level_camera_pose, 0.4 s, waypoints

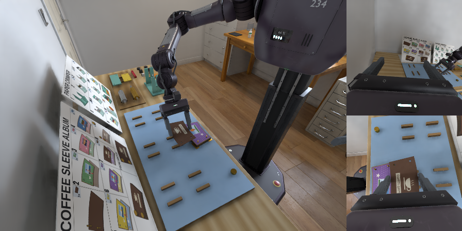R 13 497 498, 23 83 -50, -91 0 -41, 77. L 365 300 188, -98 7 -16, -17 -14 98, 110. Base. Camera 571, -2 64 77, 100 3 0
R503624374523583450409500459077 L591575297402507484483486598110 B500500500

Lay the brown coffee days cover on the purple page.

R519625382522584451409500458068
